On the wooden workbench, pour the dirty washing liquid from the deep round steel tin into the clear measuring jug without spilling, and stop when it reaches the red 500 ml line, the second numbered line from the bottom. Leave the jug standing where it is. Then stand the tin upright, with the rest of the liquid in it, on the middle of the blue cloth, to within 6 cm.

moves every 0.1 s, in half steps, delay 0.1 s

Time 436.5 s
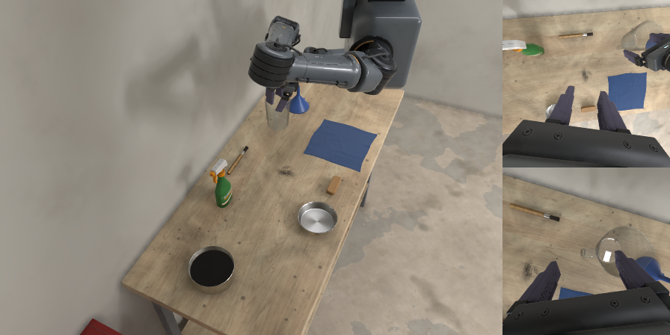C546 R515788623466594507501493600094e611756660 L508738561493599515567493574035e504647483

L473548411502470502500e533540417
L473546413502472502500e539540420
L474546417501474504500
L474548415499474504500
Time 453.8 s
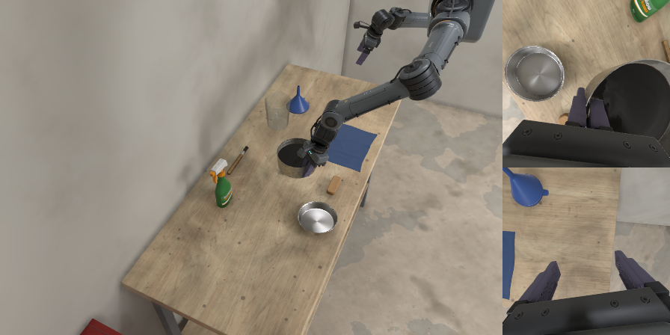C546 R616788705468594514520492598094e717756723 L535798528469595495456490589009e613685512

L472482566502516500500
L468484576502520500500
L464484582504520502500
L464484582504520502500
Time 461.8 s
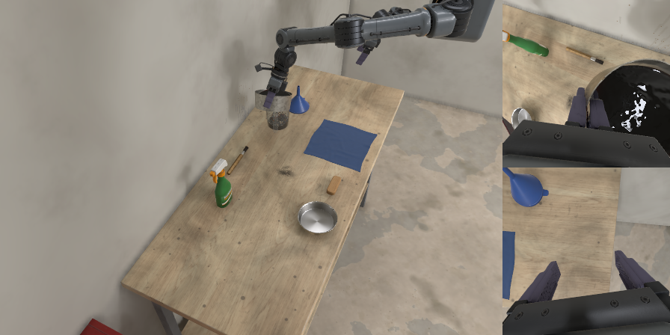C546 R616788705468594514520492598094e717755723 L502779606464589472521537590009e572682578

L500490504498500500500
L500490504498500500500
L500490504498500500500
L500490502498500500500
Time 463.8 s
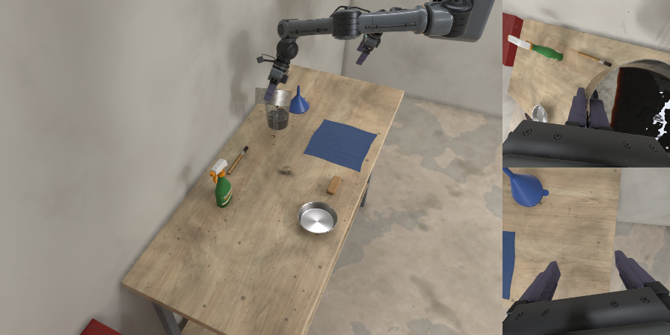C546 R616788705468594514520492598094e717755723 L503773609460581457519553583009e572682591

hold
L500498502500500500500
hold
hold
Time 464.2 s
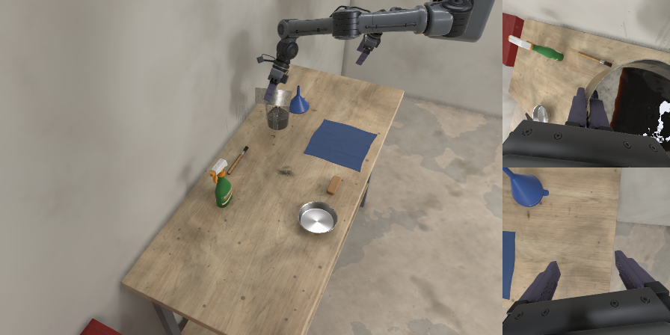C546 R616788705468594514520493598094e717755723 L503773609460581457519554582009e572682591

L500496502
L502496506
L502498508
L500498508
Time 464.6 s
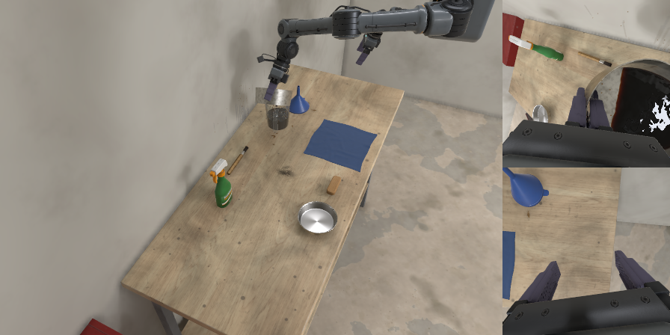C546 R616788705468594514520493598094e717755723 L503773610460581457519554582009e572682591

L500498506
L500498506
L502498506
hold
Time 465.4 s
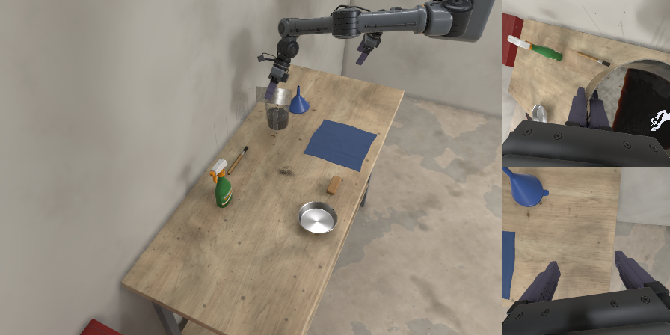C546 R616788705468594514520492598094e717755723 L504773611460581457519553582009e572682593

L498498500
hold
hold
L500498500
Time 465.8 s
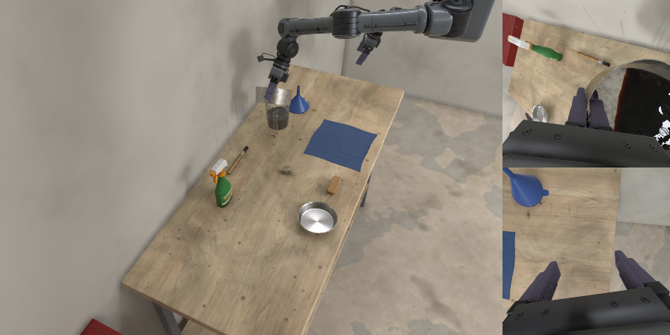C546 R616788705468594514520492598094e717755723 L503773611460581457519553582009e572682593

hold
hold
hold
hold
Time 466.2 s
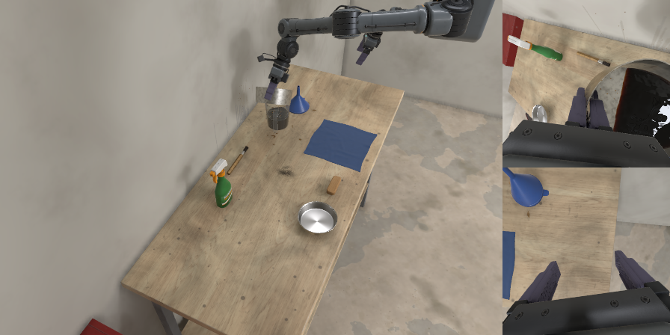C546 R616788705468594514520492598094e717755723 L503773611460581457519553582009e572682593

hold
hold
hold
hold
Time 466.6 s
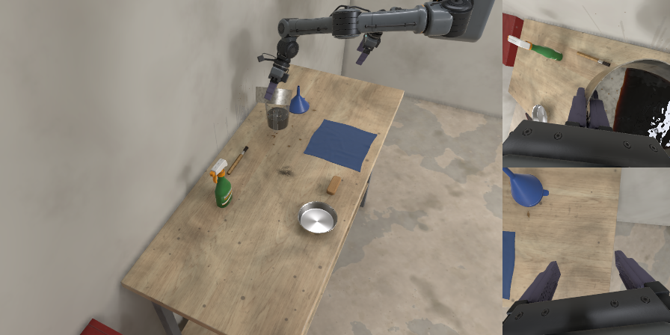C546 R616788705468594514520492598094e717755723 L503773611460581457519553582009e572682593

hold
hold
hold
hold
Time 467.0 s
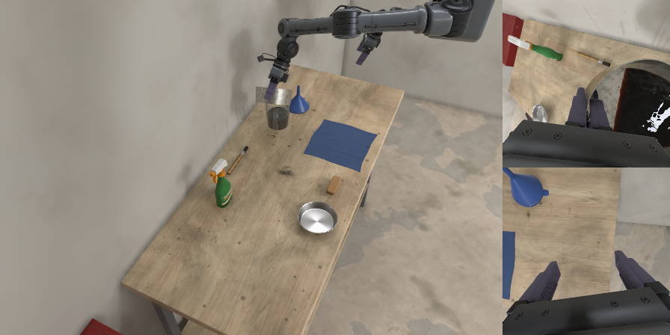C546 R616788705468594514520492598094e717755723 L503773611460581457519553582009e572682593

hold
hold
hold
hold
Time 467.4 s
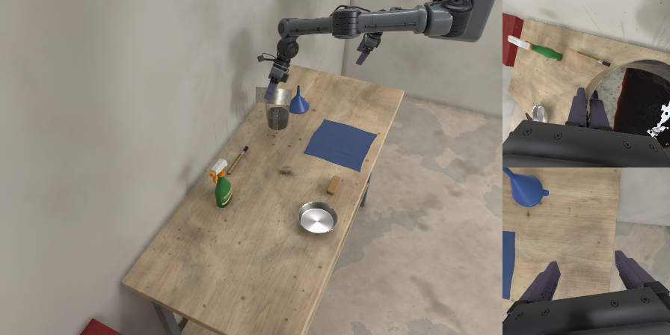C546 R616788705468594514520492598094e717755723 L503773611460581457519553582009e572682593

hold
hold
hold
hold
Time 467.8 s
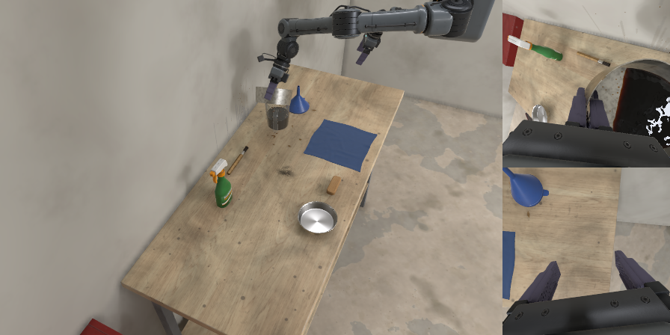C546 R616788705468594514520492598094e717755723 L503773611460581457519553582009e572682593

hold
hold
hold
hold
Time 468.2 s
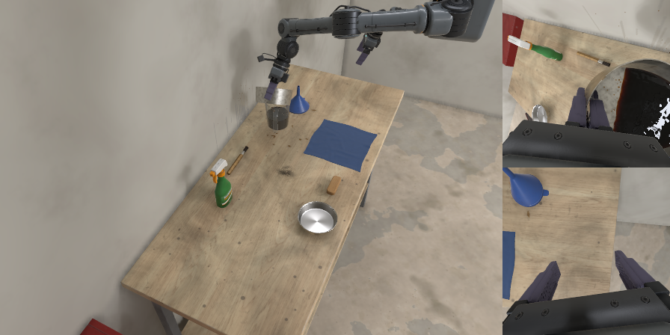C546 R616788705468594514520492598094e717755723 L503773611460581457519553582009e572682593

hold
hold
hold
hold
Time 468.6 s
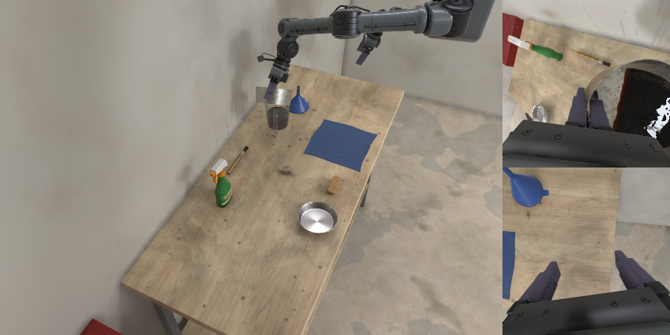C546 R616788705468594514520492598094e717755723 L503773611460581457519553582009e572682593

hold
hold
hold
hold
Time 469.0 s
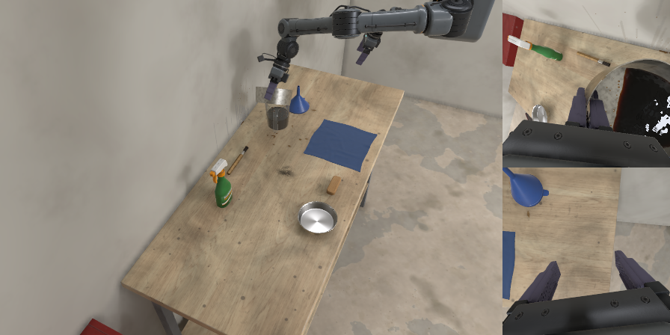C546 R616788705468594514520492598094e717755723 L503773611460581457519553582009e572682593

hold
hold
hold
hold
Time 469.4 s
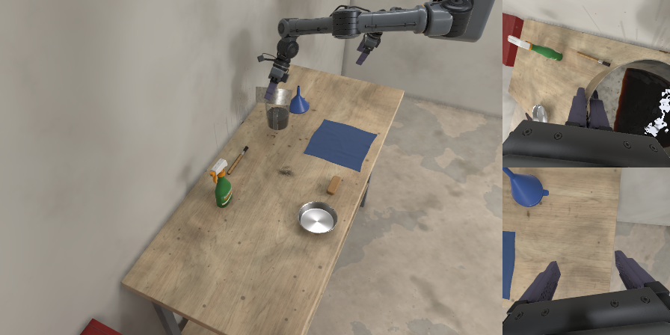C546 R616788705468594514520492598094e717755723 L503773611460581457519553582009e572682593

hold
hold
hold
hold
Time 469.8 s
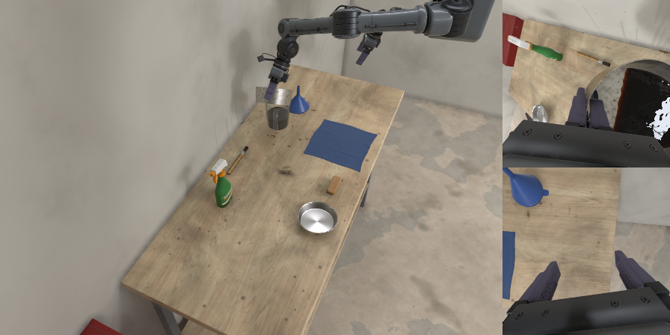C546 R616788705468594514520492598094e717755723 L503773611460581457519553582009e572682593

hold
hold
hold
hold
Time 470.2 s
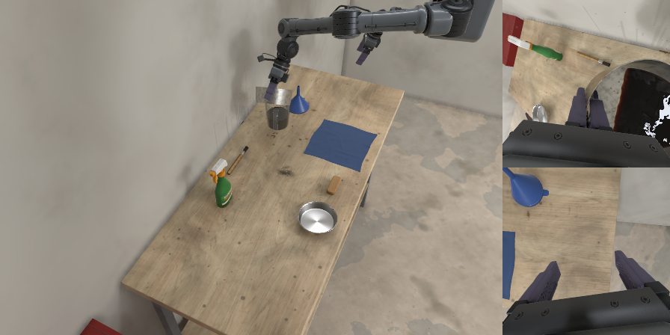C546 R616788705468594514520492598094e717755723 L503773611460581457519553582009e572682593

hold
hold
hold
hold
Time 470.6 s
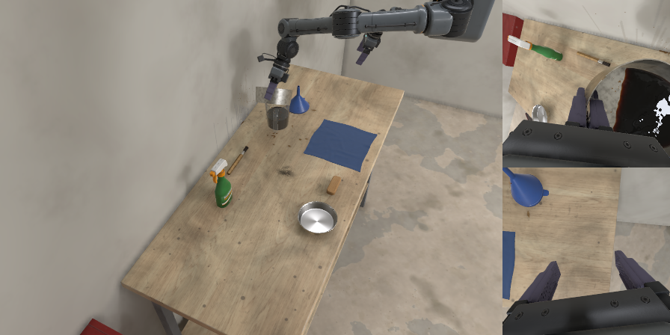C546 R616788705468594514520492598094e717755723 L503773611460581457519553582009e572682593

hold
hold
hold
hold
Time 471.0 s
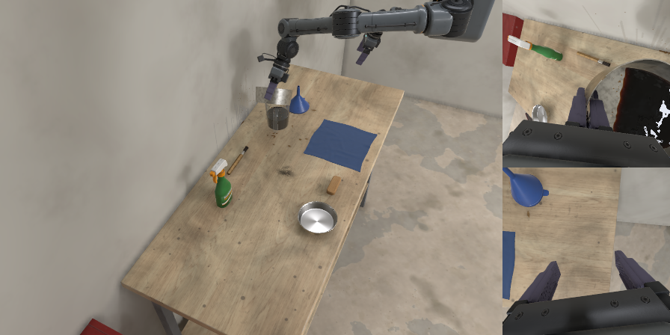C546 R616788705468594514520492598094e717755723 L503773611460581457519553582009e572682593

hold
hold
hold
hold
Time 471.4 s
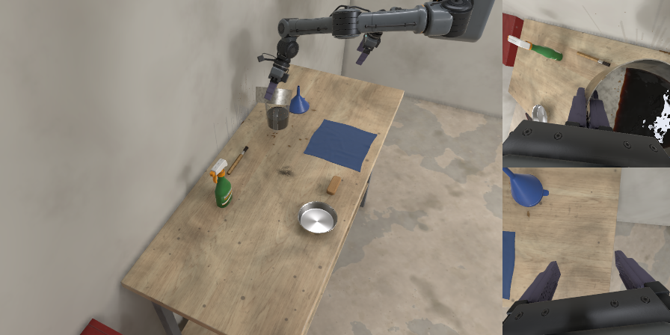C546 R616788705468594514520492598094e717755723 L503773611460581457519553582009e572682593

hold
hold
hold
hold
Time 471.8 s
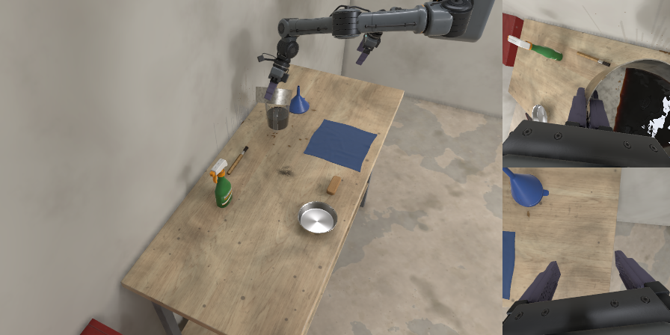C546 R616788705468594514520492598094e717755723 L503773611460581457519553582009e572682593

hold
hold
hold
hold
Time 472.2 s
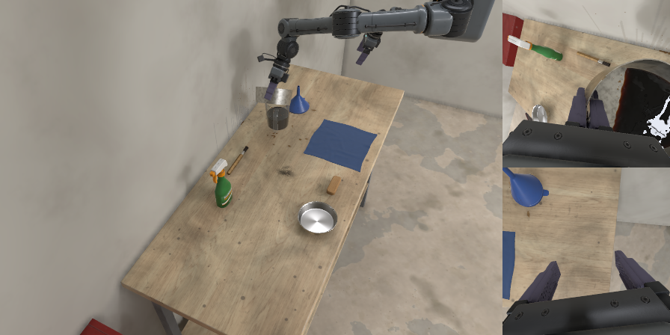C546 R616788705468594514520492598094e717755723 L503773611460581457519553582009e572682593

hold
hold
hold
hold
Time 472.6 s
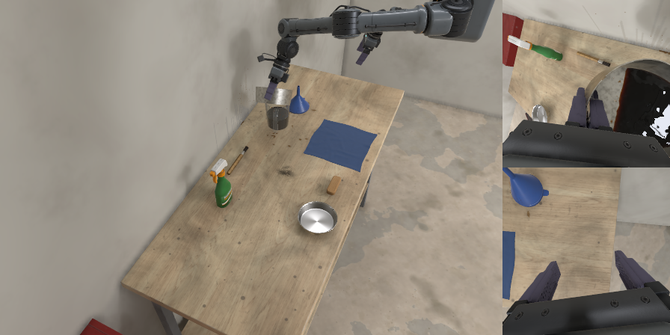C546 R616788705468594514520492598094e717755723 L503773611460581457519553582009e572682593

hold
hold
hold
hold
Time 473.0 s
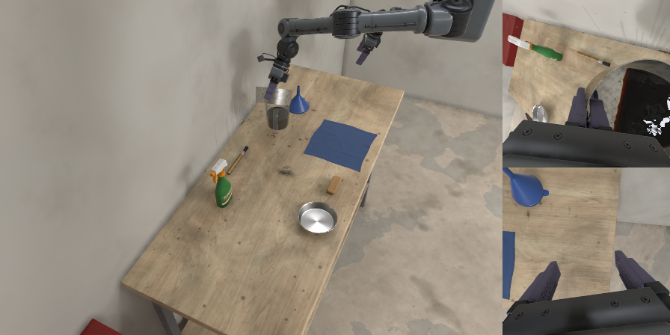C546 R616788705468594514520492598094e717755723 L503773611460581457519553582009e572682593

hold
hold
hold
hold
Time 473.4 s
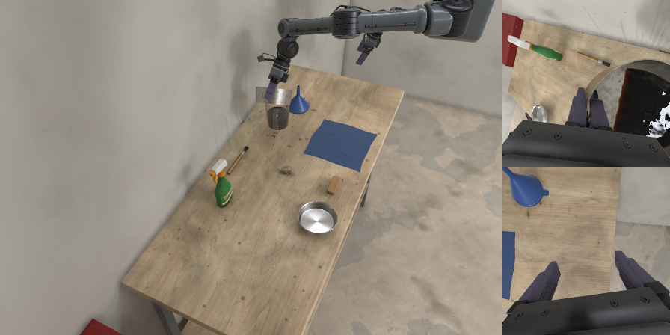C546 R616788705468594514520492598094e717755723 L503773611460581457519553582009e572682593

hold
hold
hold
hold
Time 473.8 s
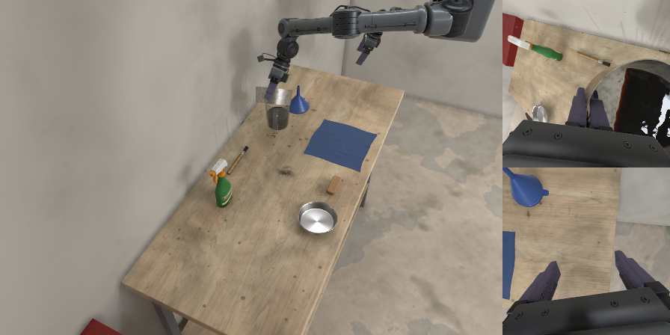C546 R616788705468594514520492598094e717755723 L503773611460581457519553582009e572682593

hold
hold
hold
hold
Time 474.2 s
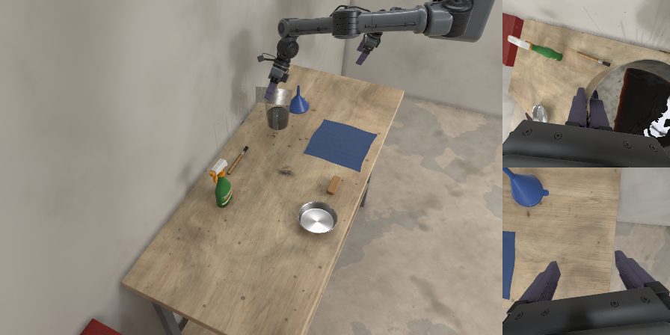C546 R616788705468594514520492598094e717755723 L503773611460581457519553582009e572682593

hold
hold
hold
hold
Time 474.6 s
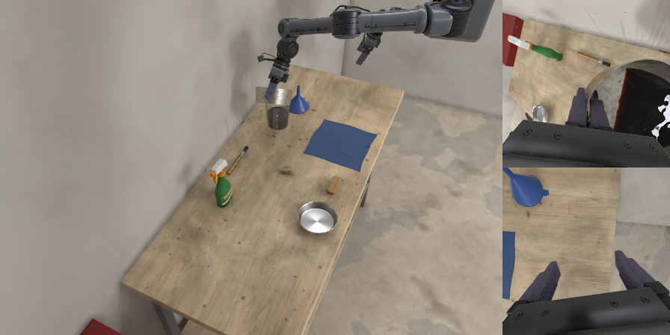C546 R616788705468594514520492598094e717755723 L503773611460581457519553582009e572682593

hold
hold
hold
hold
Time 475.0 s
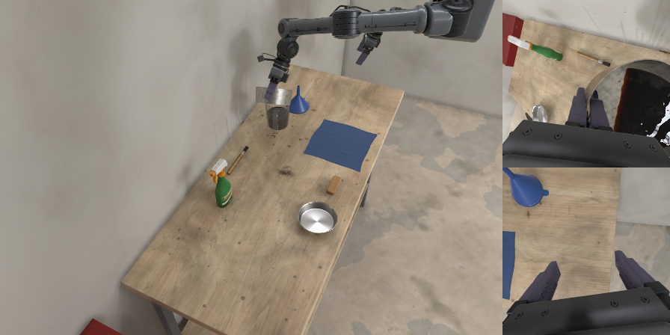C546 R616788705468594514520492598094e717755723 L503773611460581457519553582009e572682593

hold
hold
hold
hold
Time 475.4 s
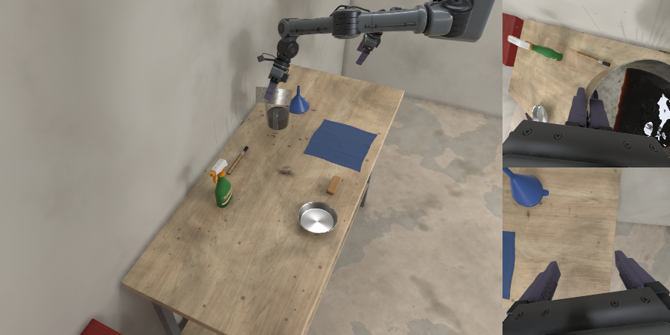C546 R616788705468594514520492598094e717755723 L503773611460581457519553582009e572682593

hold
hold
hold
hold
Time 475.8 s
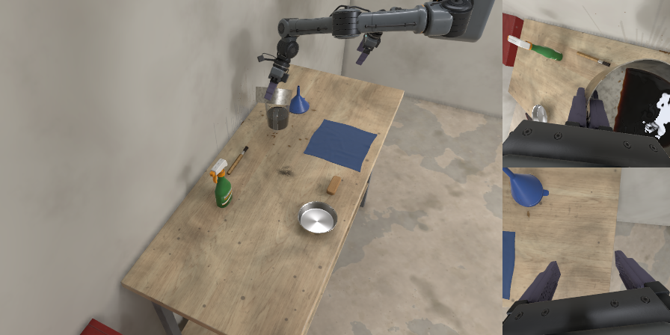C546 R616788705468594514520492598094e717755723 L503773611460581457519553582009e572682593

hold
hold
hold
hold
